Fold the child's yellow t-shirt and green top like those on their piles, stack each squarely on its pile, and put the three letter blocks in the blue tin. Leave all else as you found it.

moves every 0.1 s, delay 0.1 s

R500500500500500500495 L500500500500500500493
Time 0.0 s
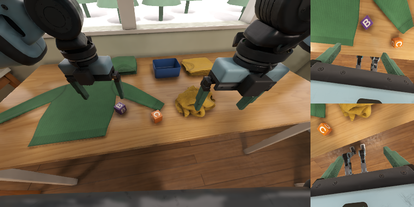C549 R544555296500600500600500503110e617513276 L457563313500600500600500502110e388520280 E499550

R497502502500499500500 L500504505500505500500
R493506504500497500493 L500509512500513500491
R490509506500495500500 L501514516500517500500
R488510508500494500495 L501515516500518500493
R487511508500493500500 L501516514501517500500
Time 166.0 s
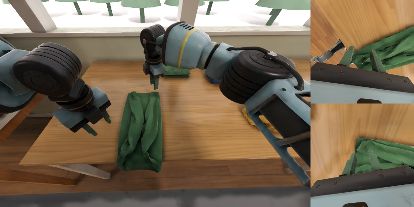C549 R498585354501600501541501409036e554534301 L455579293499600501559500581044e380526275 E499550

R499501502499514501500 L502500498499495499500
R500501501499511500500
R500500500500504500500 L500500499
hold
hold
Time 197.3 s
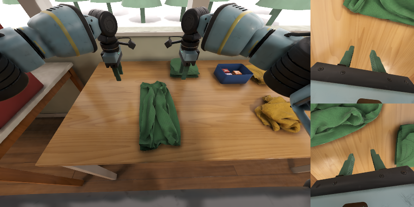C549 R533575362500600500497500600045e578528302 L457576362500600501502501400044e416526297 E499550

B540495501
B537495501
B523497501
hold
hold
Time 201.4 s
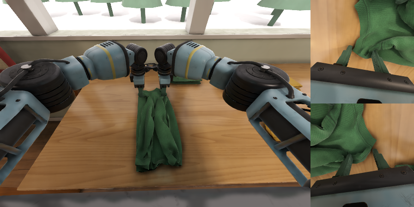C549 R510602360500600499494501600056e560542301 L481603360500600501505501400054e434539299 E499550

R500502499 L500503498
R500502497500500500481 L500503497500500500490
R500502496 L500504497500500500490
R500502496501500500490 L500504497500500500490
R500503496 L500503496500500500491
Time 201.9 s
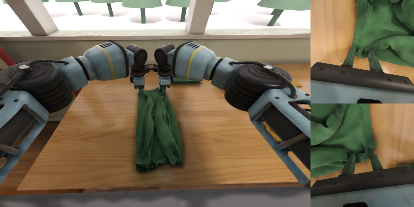C549 R510602359500600499494501600030e561542302 L482603359500600500505500400029e433539299 E499550

R501503497500500500490 L500503496500500500490
R500503496 L500504496
R500504496500500500491 L499504497500500501490
R500504496 L499503496
R501503496500500500495 L500503496500500500495
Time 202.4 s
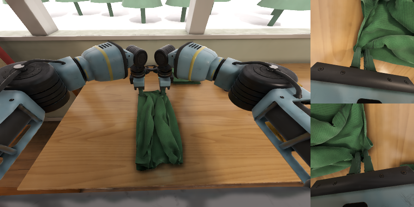C549 R510602356500600500494500600010e564541302 L481603356500600500505500400009e430539299 E499550

R501503495500500500495 L500504496500500500495
R500504495 L500504496
hold
hold
R500504499499500500490 L500504499499500500490
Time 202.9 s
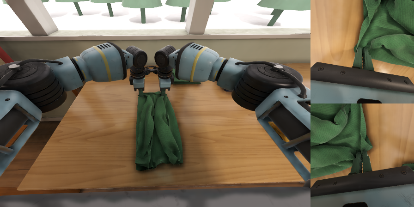C549 R510602355500600501494499600004e566541302 L482603355500600501505501400004e429539299 E499550

hold
R500502499 L500502498
R501494496500500500500 L500494495500500500500
R501485493501500500500 L499484492501500500500
R501479491502500500500 L500477490502499500500
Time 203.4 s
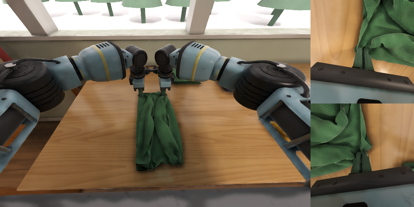C549 R510599353500600501494499600004e569539301 L481600353500600501505501400003e426537298 E499550

R502478489502501500500 L501477487502499500500
R502479488502501500500 L500478486502500500500
R502479486502500500500e513485498 L500479486502500500500e487484496
R501480485502500500500 L500479484502500500500e488484496
R502480483502500500500 L501480482502500500500e487486495
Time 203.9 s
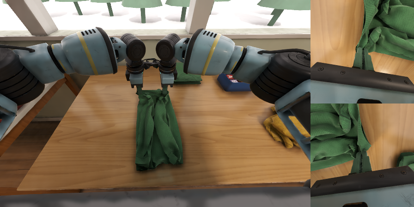C549 R511587346500600506495494600004e576532300 L482587345500600506506506400003e419529296 E499550

R502481481502500500500 L501481480502500500500
R502481479503500500500 L501480478502500500500
R502482477503500500500 L502481475502500500500
R502481475502500500500 L502481474503500500500
R502482473502500500500 L502482472503500500500e489485493
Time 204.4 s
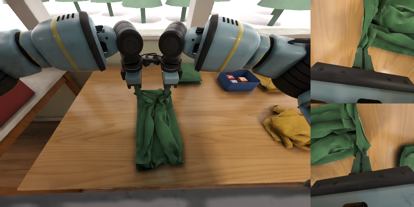C549 R512578335500599511495489599004e583528298 L482578334500599510506510401003e414524294 E499550

R502483471503500500500 L502482471503500500500e491484493
R503483469503500500500 L502482469503500500500e492485493
R503484470503500500500 L502484469503500500500e493486493
R501490481 L501491481e496492496
L500497494
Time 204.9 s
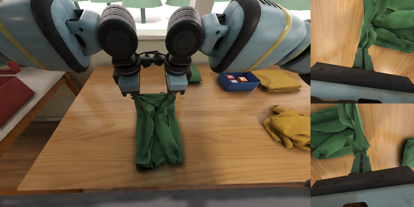C549 R514569319500599517495483598004e590521295 L483568318500599517506517402003e408515290 E499550

L500501501500500500500
R500501501 L500501501
hold
hold
hold
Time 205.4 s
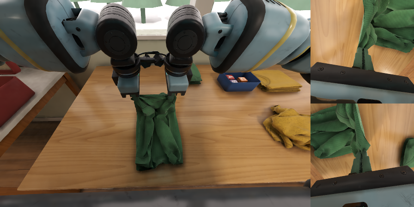C549 R514569319500599516495484599004e590521295 L483569318500599517506517402003e408515290 E499550

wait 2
R500500501 L500500501
R500500502 L500500502 B498500500
R499500504 L500500504 B495500500
R499500506 L499500506 B493499500
R499499508501500500500 L499499507 B492499500
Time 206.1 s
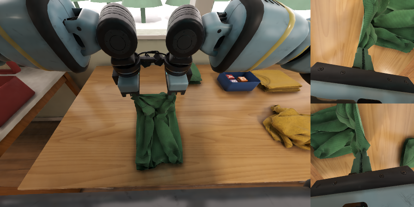C549 R513569321500599516495484599004e589521295 L483569319500599517506517402003e408515289 E499550

R499500510 L499500510 B491499500
R498500511 L498500512 B489498500
R498500512 L497500512 B487498500
R499500513e495498501 L498499513 B486498500
R498500514 L498500515 B485499500
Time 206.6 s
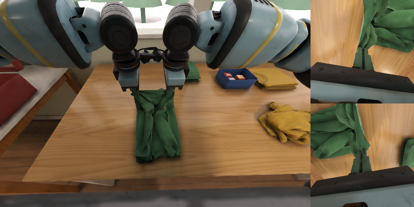C549 R512569327500599517495483598004e587521295 L482568325500599517506517402003e409517290 E499550

R498500516 L498500516 B485499500
R498500516 L498500515 B484498500
R498500515 L498500515 B484498500
R498499514 L498500515 B485498500
R498500515 L498500515 B486498500
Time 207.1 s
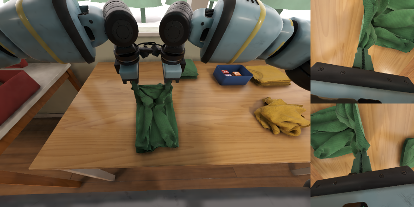C549 R511569334500599516495484599004e584522297 L481568333500599517506517402003e410518292 E499550

R498500515 L498500514e505497501 B487498500
R499500513 L498500512 B487499500
R499500511 L498499511 B488499500
R498500509 L498500509 B490499500
R499500508 L499500508 B493499500
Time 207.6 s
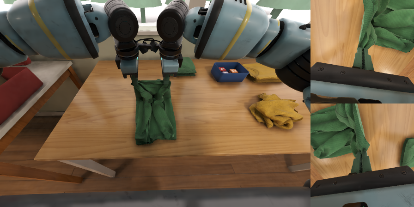C549 R510569342500599517495483598004e580523298 L480568340500599517506517402003e413518292 E499550

R500500506 L499500506 B495499500
R499500504 L500500504 B496499500
L500500502
hold
hold
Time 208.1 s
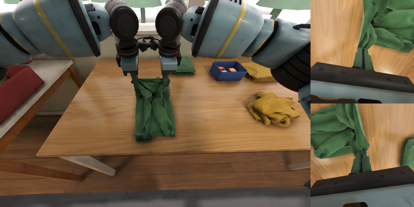C549 R510569344500599517495483598004e578523299 L480568343500599517506517402003e414518293 E499550

hold
hold
hold
R501503489503500500500 L501503488503500500500
R502506478505500500500 L502507476505500500500
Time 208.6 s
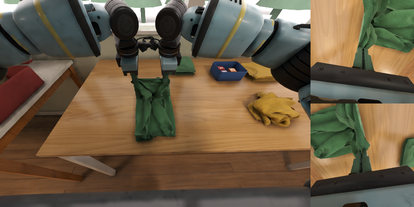C549 R510569344500598517495483598004e580523298 L480569342500598517506517402003e412518292 E499550

R503507473506500500500 L502508472506500500500
R502508474505500500500 L503509473506500501500
R502511476505500500500 L503511474505500501500
R502512478505500500500 L502511476505500500500e494499497
R502512478506500500500e509500497 L502512477505500500500e493498497
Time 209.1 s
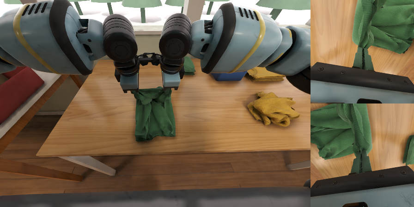C549 R511573331499596527495473596004e587524297 L481573329499596528506528404003e407518291 E499550

R502512478506499500500e507499498 L502513477506500500500e497498498
R502513479505499500500 L502514478506500500500e499502500
R502515480505500500500 L502515479505500500500e499504501
R501516481505500500500 L502517480505500500500
R501518482505500500500 L502518481505500501500
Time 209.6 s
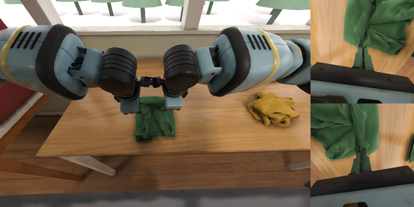C549 R512580320499593538494462592004e590525296 L482580316500593538506538408003e406519290 E499550

R502519483506500500500 L502518482505500501500
R502520483506500500500 L502520483506500500500
R501521484505500500500 L501522484506500500500
R501521486505500499500 L501521485505500500500
R501513491 L501512491503500500500
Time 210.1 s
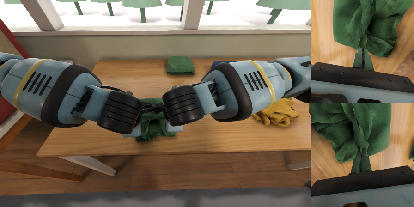C549 R513592309499588548495452588003e589532297 L483592306499588548506548413003e410525293 E499550

R500504497501500500500 L500504497
hold
R500500500
hold
R500500499
R501501496 L500500497
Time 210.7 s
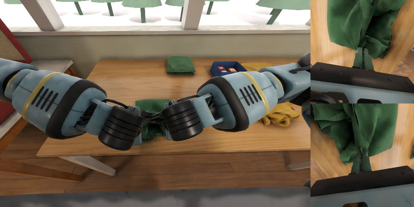C549 R513594308499587550495450587003e588532297 L483595304499587550506550413003e411526294 E499550

R501502492501500500500 L500501493
R501502491 L500502492501500501500
R501502491e498498501 L500502493
R501501494 L500501495e502497501
hold
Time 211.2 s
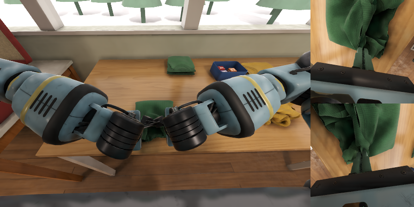C549 R514595303499586550495450586004e587532297 L483595300499586550505550414003e412525294 E499550

hold
hold
hold
R500500500500500500528 L500500500500500500528
hold
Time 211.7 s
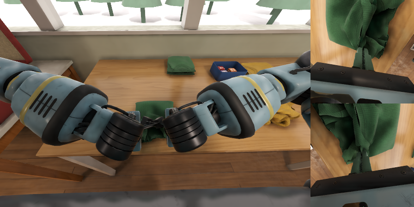C549 R514595303499586550494450586012e587532298 L483595301499586550505550414006e413525294 E499550

hold
hold
hold
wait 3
R500493496499500500503 L500493496499500500503
R500485492498500500504 L500485491497500500504
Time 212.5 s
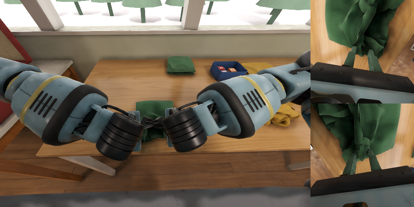C549 R514595303499587550495450586032e587531297 L483595300499587550505550414031e412525294 E499550

R501483492497501500500 L499483491496500499500
R502486494495500500500 L499485494496500499500
R504487497494500500500 L498488497495500500500
R507488499494500500500 L495489500494500500500
R511489500493500500500 L490489501493500500500
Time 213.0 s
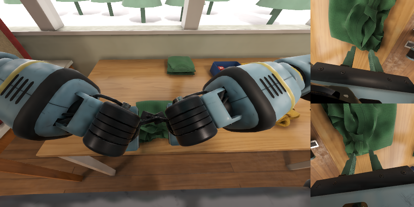C549 R515587300499590543495457590036e591527296 L482587297499590543505543410035e408520291 E499550

R514490501492500500497 L486489502492500499500
R518490503491500500500 L482490504491500499500
R522491505490500500500 L478491506490500500500e472497485
R526492507489500500500 L473492508489500500500e472500483
R529493508489500499500 L470493510488500500500e471503482
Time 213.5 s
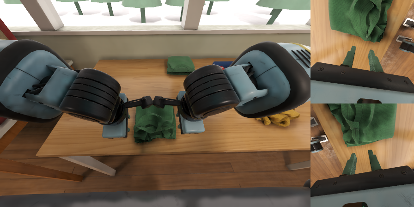C549 R525581302499596527495473596033e605526289 L472581299500596527506527404035e394520284 E499550

R531494510487500499500 L467495512487500500500
R531495511487500500500 L468495513488500500500
R520497507492500500500 L481497508492500500500
R507499502 L494499502
hold
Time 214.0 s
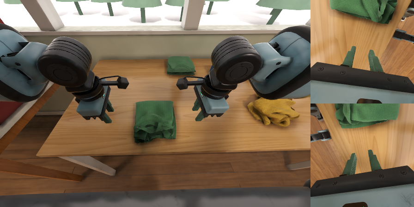C549 R538579306499600509494491599033e614528283 L459579304500600508506508401035e384522278 E499550

hold
R482501510505501500494 L513501511505500501494
R464502520509501500488e468494521 L526502522510500501487
R460504522510500500500 L529503525511500500500
R463504519510500500495 L527504521510500500494e524495515
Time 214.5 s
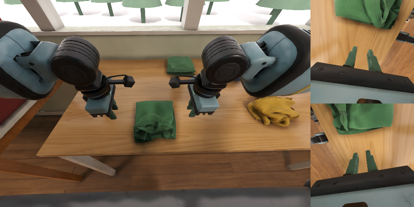C549 R529579311500599517495483598021e604526290 L466579310499599517505517402022e392522283 E499550

R467506515510500500500 L525505517509500500500
R472507513509500500494 L521507515509500500493
R478508511508500500500 L516508511508500500500
R482509507507500500500 L513509506507500500500
R487511504506500501500 L510511503506500500500
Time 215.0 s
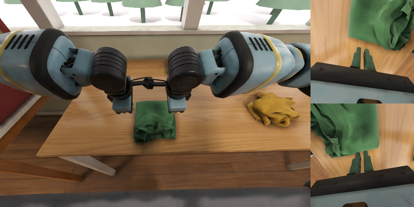C549 R513583319500595533495467594009e590527296 L477583318499595533506533406009e402522289 E499550

R491514502505500501500 L507513501505500500497
R493517500505500500500 L506517499505500500500
R494520498504500500491 L505521498504500500495
R496523496503499500500 L503523496503500500500
R497523495503499500500e495509502 L502522495503501500500e503510504
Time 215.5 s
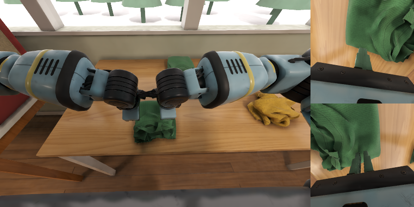C549 R509592319500591541495459591001e586533298 L481592318499591541506541409000e406527292 E499550

R498515497 L501514496e504506502
L500505499e502500501
Re501502500 Le500499500
L500499500
hold
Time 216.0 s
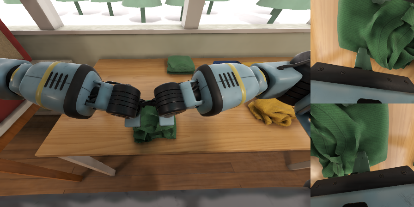C549 R508596318499590543495457590000e585534298 L481596317499590543505543410000e406527292 E499550

hold
hold
hold
B495500500
B483499500
R500499498 B469498500
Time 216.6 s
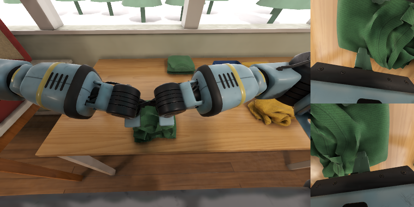C549 R508597317499591542495458591000e585534297 L481597316499591542505542410000e407527291 E499550

B460498499
B461498499
B472499500
B488499500
hold
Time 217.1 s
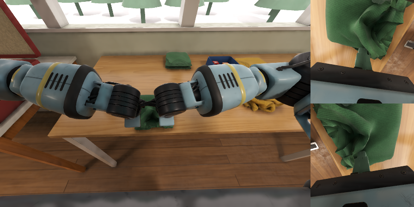C549 R508596318499590543495457590000e585534299 L481596317499590543505543410000e406528293 E499550

hold
hold
hold
hold
hold
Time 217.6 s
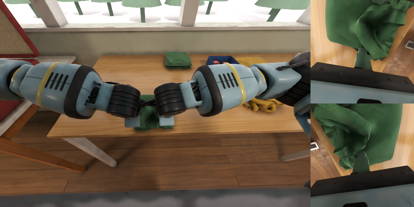C549 R508596318499591543495457590000e585534298 L481596317499590543505543410000e406528292 E499550

hold
R500502500 L500502500
R500505500 L500505500
R500506500 L500506501
R500506501 L500506501499499500500
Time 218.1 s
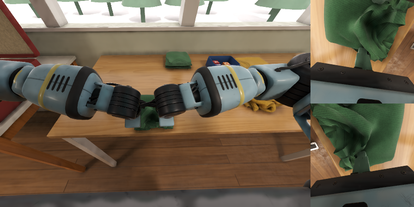C549 R508598318499591542495458590000e585535298 L481598317499590543505543410000e407529292 E499550

hold
hold
hold
R500501500 B496500500
B484500500
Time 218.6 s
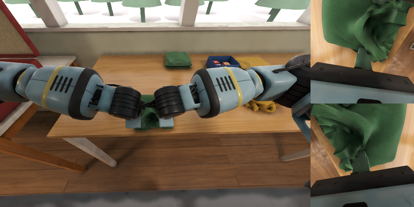C549 R508599318499591542495458590000e585535298 L481599317499591542506542409000e407529292 E499550

B470500500
B464500500
B469500500
B485500500
hold
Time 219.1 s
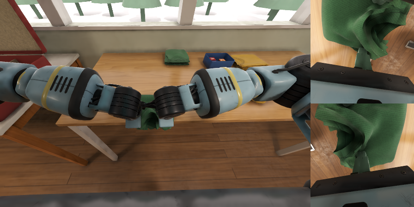C549 R508599318499590543495457590000e585536300 L481598318499590543506543410000e407529294 E499550

hold
L500501501
hold
hold
hold
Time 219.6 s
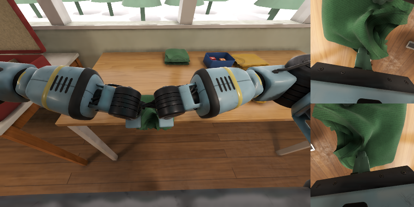C549 R508599318499590543495457590000e585535299 L481599317499591542506542409000e407529293 E499550

hold
hold
R500500500
hold
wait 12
R501492501504500500510 L501491501504500500510
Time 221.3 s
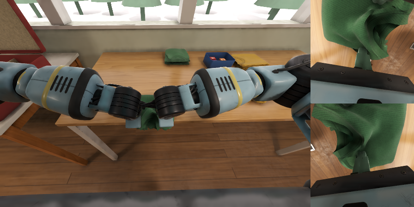C549 R508599318499591542495458590000e585535298 L481599317499591542506542409000e407529293 E499550

R502483503508500501509 L501482503508501500509
R503477503510501501500 L501477504510501501500
R504475503511501501504 L502475504511500501500
R503476504510500501500 L502476503511501501504
R502480503508500500500 L501480503509501501500
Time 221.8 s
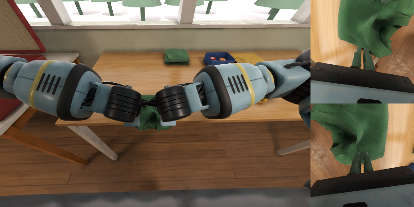C549 R509588319498583556496444582012e587530297 L482588319499583556504556417009e408523292 E499550

R501488501505501500500 L500489502505500500500
hold
R500500501 L500500501
hold
hold
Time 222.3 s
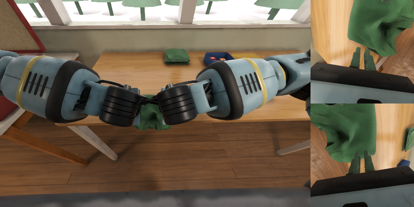C549 R510584320499579561497439579012e587528297 L482584319499579562504562421012e408522292 E499550

hold
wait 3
B496500500
B484500500
B468500500
B455500499
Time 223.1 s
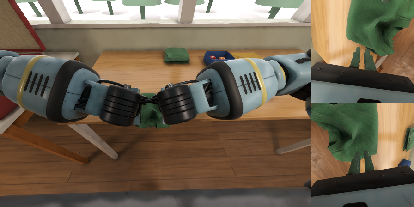C549 R510584320499579561497439579012e587528296 L482585319499579561504561421012e408522290 E499550

B450500499
B452500500
B461500500
B477500500
hold
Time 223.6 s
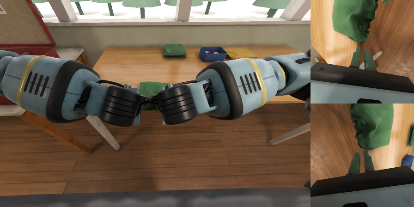C549 R510584320499579562497438579012e587528299 L482584320499579562504562422012e408522293 E499550

hold
hold
hold
hold
hold
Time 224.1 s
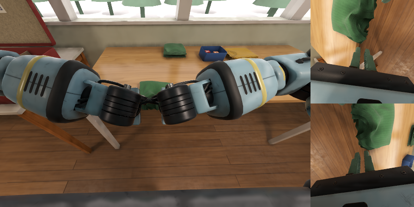C549 R510584320499579561497439579012e587528298 L482584320499579562504562421012e408522292 E499550

hold
L500500500
hold
hold
R501503501507499500508 L500503501507501501509
